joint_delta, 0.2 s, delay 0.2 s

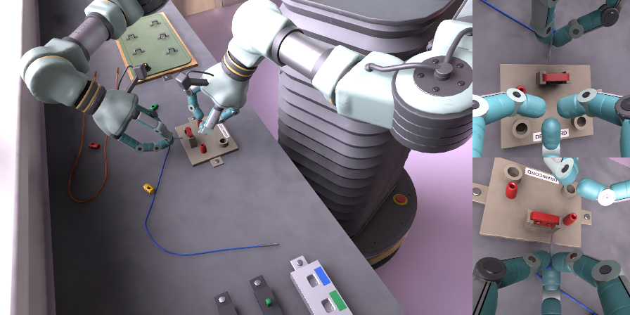R joints 69 27 -71 50 -117 127 111, 519 -171 46, -48 47 -74, 68 73 2, 0, tips 0 -10 145, 6 5 145, -5 3 144. L joints 73 10 -92 110 -156 83 -1, 446 -131 63, 31 -42 -85, 7 -88 46, 13, tips 0 15 133, 13 -7 133, -12 -7 133. Torso joints 302. Base. Camera 753 303 527, -44 -50 -74, -68 73 -8

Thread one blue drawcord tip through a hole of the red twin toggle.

R512474469446496524462500t500506497i493494496m505497497 L500493487514459524534499t500500500i500500500m500500500 B500500500
